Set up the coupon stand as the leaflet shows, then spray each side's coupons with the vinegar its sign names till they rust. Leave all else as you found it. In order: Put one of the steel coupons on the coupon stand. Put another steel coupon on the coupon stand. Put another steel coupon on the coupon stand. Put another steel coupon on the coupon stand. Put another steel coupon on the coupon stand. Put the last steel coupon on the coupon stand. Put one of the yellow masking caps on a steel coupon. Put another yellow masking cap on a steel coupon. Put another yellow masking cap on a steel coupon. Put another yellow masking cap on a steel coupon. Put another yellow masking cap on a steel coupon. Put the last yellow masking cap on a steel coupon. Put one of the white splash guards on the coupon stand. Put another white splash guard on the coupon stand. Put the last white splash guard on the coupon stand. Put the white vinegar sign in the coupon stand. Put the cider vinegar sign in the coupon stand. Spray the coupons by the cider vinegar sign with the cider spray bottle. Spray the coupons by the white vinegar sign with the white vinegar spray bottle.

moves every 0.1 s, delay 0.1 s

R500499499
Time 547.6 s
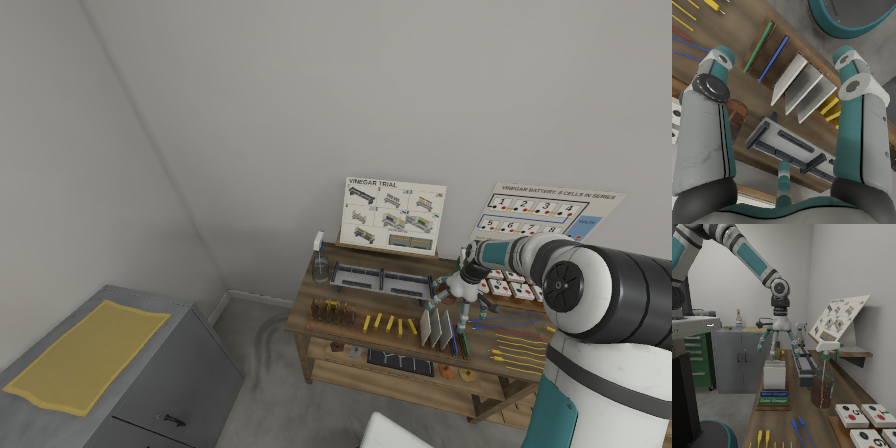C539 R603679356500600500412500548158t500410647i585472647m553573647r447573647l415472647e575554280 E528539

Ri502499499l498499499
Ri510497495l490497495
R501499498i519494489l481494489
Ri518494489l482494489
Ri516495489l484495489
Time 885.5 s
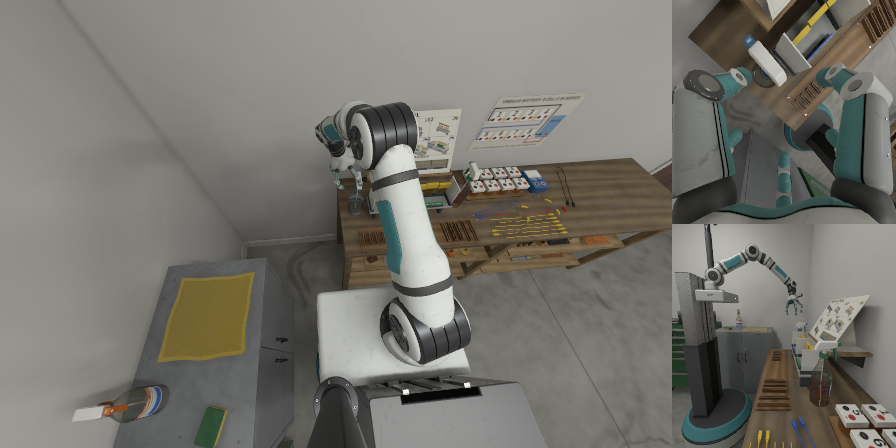C558 R518679420536593510498512401119t500432646i564479647m540555647r461555647l436479647e522565331 E495558

hold
hold
hold
hold
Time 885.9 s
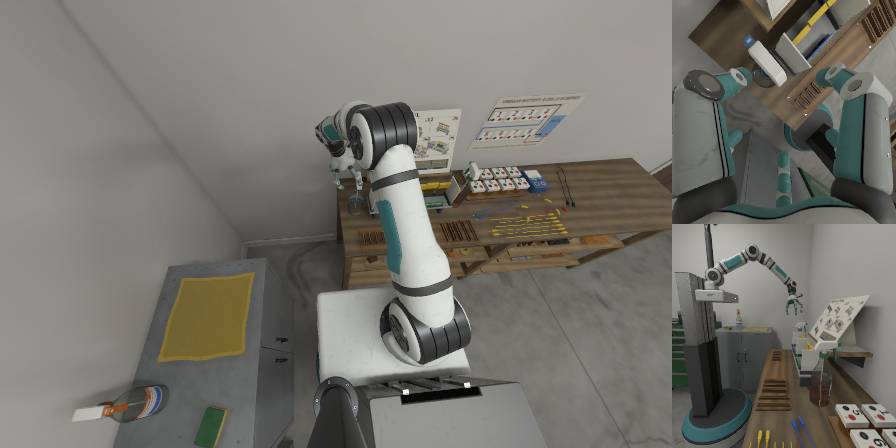C558 R518679420536593510498512401119t500432646i564479647m540555647r461555647l436479647e522565331 E495558

hold
hold
hold
hold
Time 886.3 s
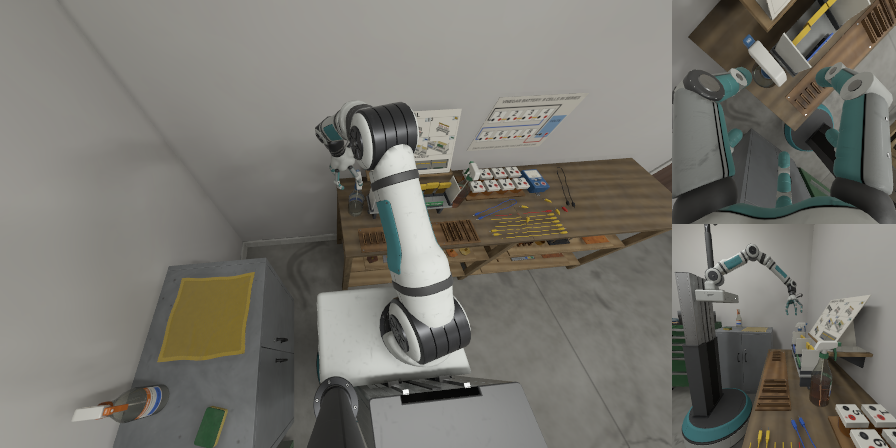C558 R518679420536593510498512401119t500432646i564479647m540555647r461555647l436479647e522565331 E495558

hold
hold
hold
hold
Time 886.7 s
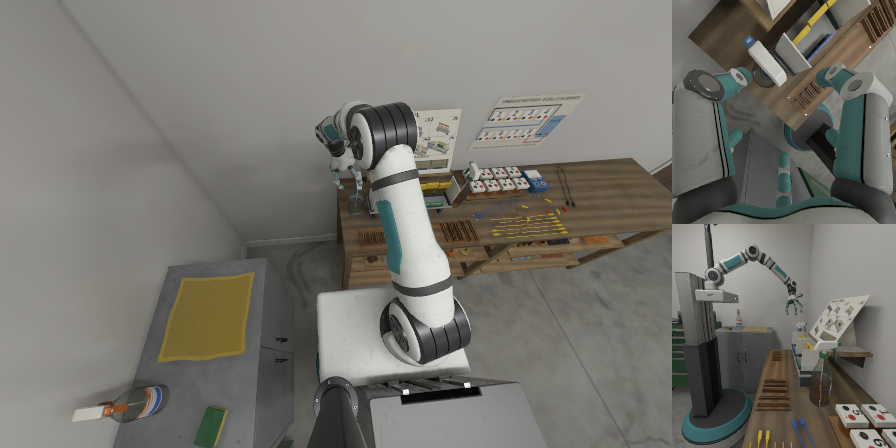C558 R518679420536593510498512401119t500432646i564479647m540555647r461555647l436479647e522565331 E495558

hold
hold
hold
hold
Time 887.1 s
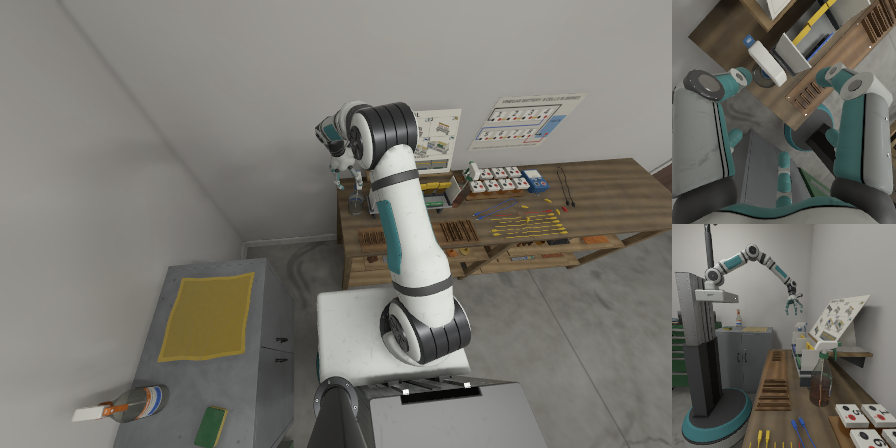C558 R517679420536593510498512401119t500432646i564479647m540555647r461555647l436479647e522565331 E495558

hold
hold
hold
hold
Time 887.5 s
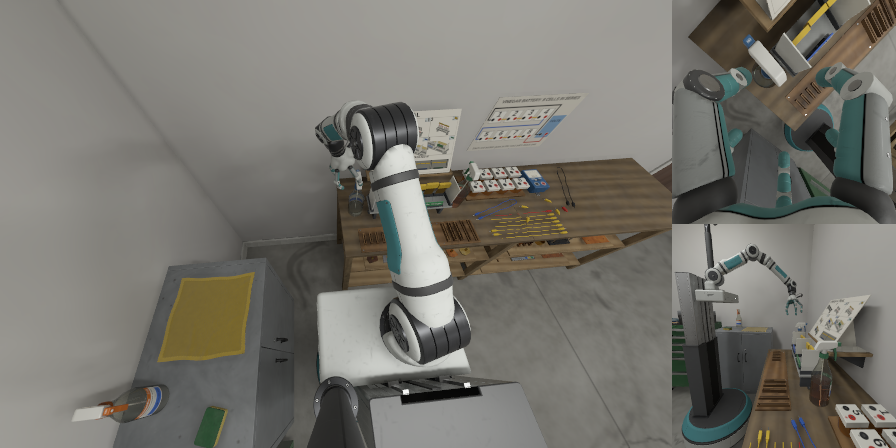C558 R518679420536593510498512401119t500432646i564479647m540555647r461555647l436479647e522565331 E495558

hold
hold
hold
hold
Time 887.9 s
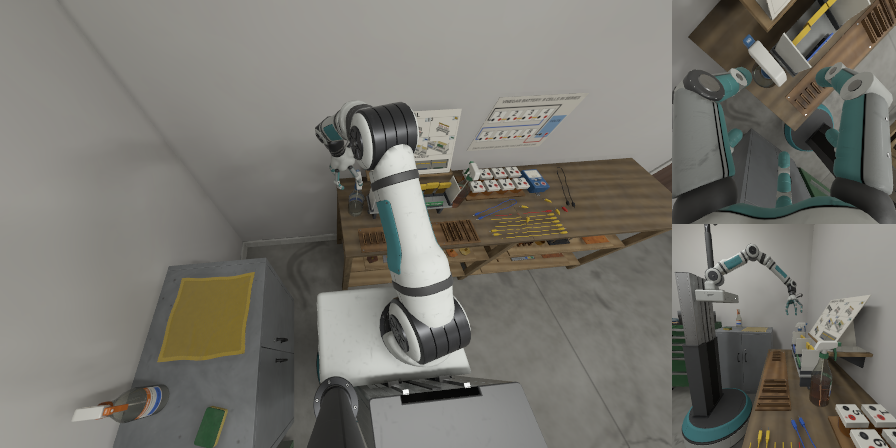C558 R517679420536593510498512401119t500432646i564479647m540555647r461555647l436479647e522565331 E495558

hold
hold
hold
hold
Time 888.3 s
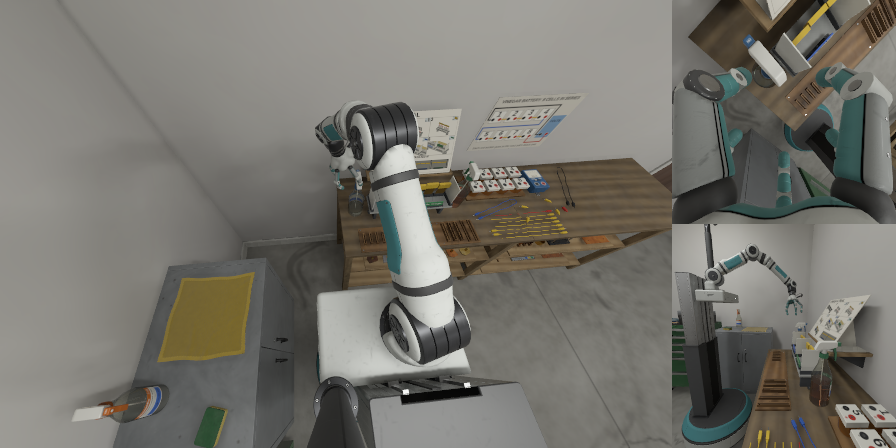C558 R518679420536593510498512401119t500432646i564479647m540555647r461555647l436479647e522565331 E495558

hold
hold
hold
hold
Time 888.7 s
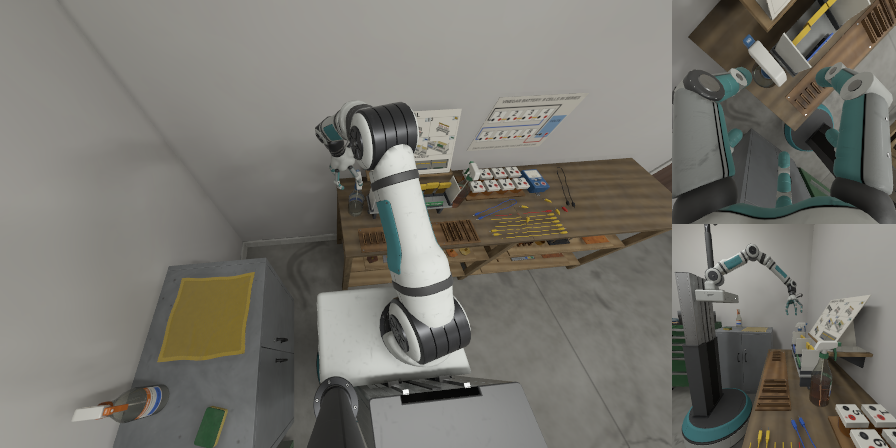C558 R518679420536593510498512401119t500432646i564479647m540555647r461555647l436479647e522565331 E495558

hold
hold
hold
hold
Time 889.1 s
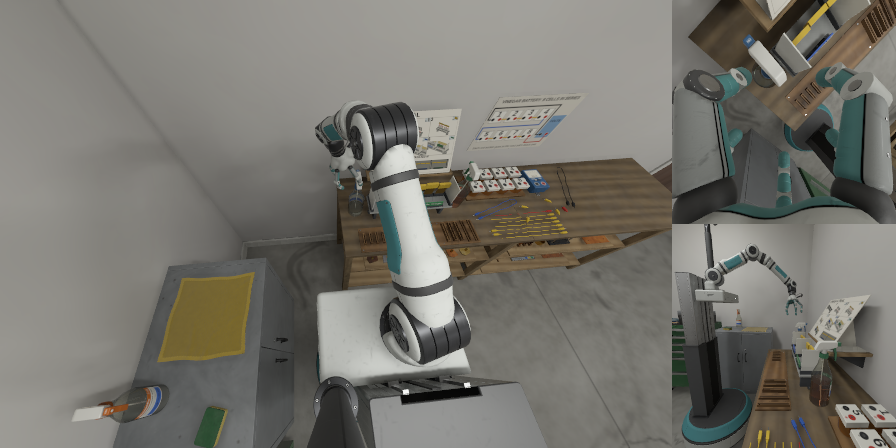C558 R518679420536593510498512401119t500432646i564479647m540555647r461555647l436479647e522565331 E495558

hold
hold
hold
hold
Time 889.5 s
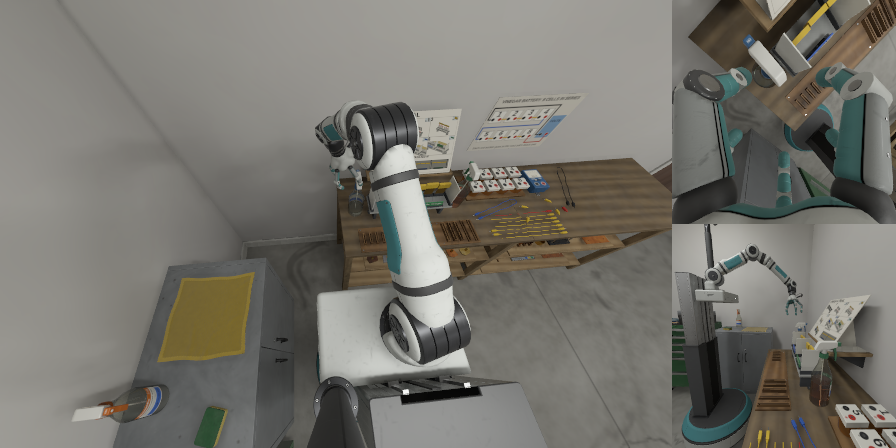C558 R518679420536593510498512401119t500432646i564479647m540555647r461555647l436479647e522565331 E495558

hold
hold
hold
hold
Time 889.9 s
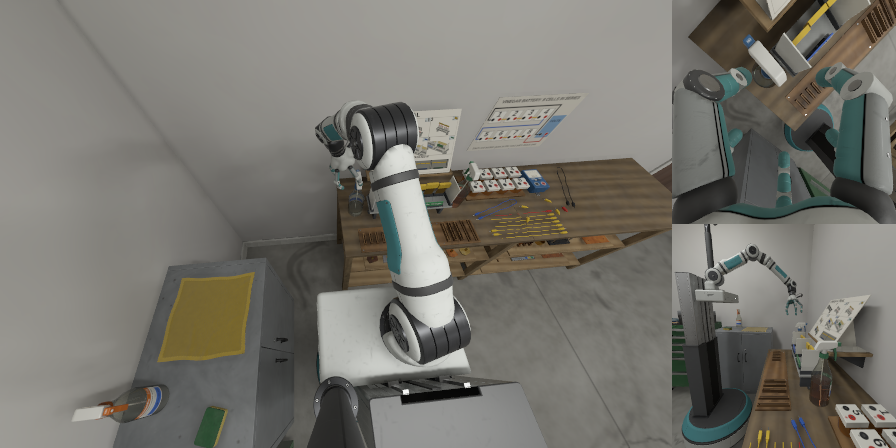C558 R518679420536593510498512401119t500432646i564479647m540555647r461555647l436479647e522565331 E495558

hold
hold
hold
hold
